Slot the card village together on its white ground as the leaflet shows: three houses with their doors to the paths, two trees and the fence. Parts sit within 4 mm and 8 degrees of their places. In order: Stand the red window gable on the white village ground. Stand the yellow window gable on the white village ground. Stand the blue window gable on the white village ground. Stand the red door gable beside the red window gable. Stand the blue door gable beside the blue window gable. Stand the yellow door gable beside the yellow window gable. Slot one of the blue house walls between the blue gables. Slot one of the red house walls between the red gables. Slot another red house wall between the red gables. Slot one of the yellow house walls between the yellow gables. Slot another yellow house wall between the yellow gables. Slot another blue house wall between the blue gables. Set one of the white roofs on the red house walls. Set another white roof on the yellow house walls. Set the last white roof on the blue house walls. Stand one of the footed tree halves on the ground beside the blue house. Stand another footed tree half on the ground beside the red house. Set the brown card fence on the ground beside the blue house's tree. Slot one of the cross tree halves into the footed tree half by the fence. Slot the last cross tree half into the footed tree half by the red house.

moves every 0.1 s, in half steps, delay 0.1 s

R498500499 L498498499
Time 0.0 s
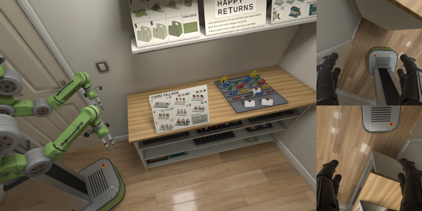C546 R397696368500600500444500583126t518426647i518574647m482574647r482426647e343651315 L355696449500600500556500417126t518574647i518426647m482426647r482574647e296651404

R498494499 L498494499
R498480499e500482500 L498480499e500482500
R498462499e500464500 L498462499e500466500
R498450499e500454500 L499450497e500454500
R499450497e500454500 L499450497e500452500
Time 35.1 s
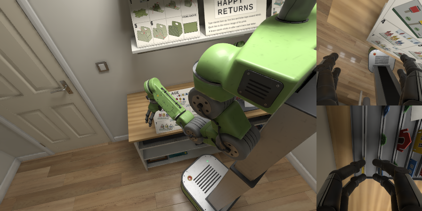C546 R647705526500600500523500403013t518485647i518515646m482515647r482485647e625629451 L482681395500600500580500561126t518574647i518426647m482426647r482574647e528636337

B475448501
B475450501
B476453500
B478455500
B479457501
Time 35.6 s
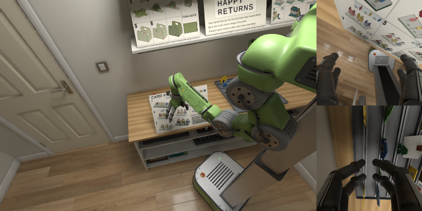C546 R678705532500600500523500403013t518485647i518515646m482515647r482485647e657629457 L513681401500600500580500561126t518574647i518426647m482426647r482574647e559636343

B480460501
B481463501
B483466500
B485469500
B487473500
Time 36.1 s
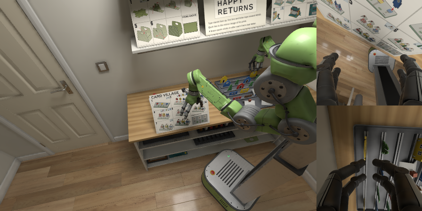C546 R701705537500600500524500403013t518485647i518515646m482515647r482485647e680629462 L536681405500600500579500561126t518574647i518426647m482426647r482574647e583636348

B488476501
B489479501
B491482500
B493486500
B495490500
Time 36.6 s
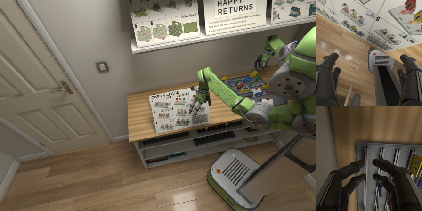C546 R714705539500600500524500403013t518485647i518515646m482515647r482485647e695629465 L550681407500600500579500561126t518574647i518426647m482426647r482574647e598636350

B497493500
hold
hold
hold
hold
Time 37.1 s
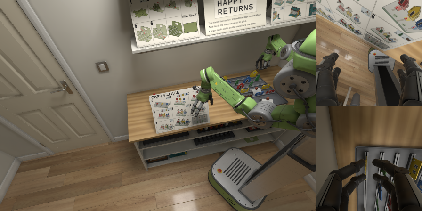C546 R716705540500600500524500403013t518485647i518515646m482515647r482485647e698629466 L552681408500600500579500561126t518574647i518426647m482426647r482574647e601636351

hold
hold
hold
hold
hold
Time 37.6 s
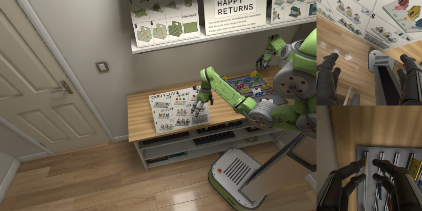C546 R717705540500600500524500403013t518485647i518515646m482515647r482485647e698629466 L552681408500600500579500561126t518574647i518426647m482426647r482574647e601636351

R491492495500502500500
R484488496500504500500
R475492496500506500500
R471500496500508500500
R474504493500508500500
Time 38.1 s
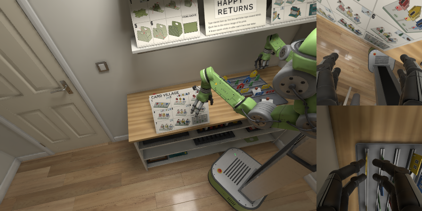C546 R712704540500600500520500402013t518485647i518515646m482515647r482485647e697630465 L552681408500600500579500561126t518574647i518426647m482426647r482574647e601636351

R482500495
R490498497502502501500
hold
hold
R499498497500500500500
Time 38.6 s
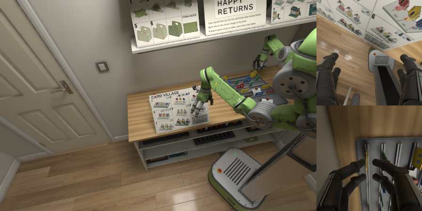C546 R709704540500600500517500401013t518485647i518515646m482515647r482485647e695631464 L552681408500600500579500561126t518574647i518426647m482426647r482574647e601636351

R498500499
R494510503
R491522509
R493538505
R497550501
R499552497
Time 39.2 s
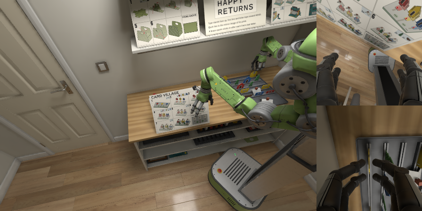C546 R708710541500600500517500401013t518485647i518515646m482515647r482485647e694631467 L552681408500600500579500561126t518574647i518426647m482426647r482574647e601636351

R501542498t500503500i500498500m500497500r500503500
R500530496t500505500i500495500m500495500r500506500
R500520496t500505500m500495500
Rt500505500i500495500m500495500r500506500
R499500497t500505500i500495500m500495500r500506500
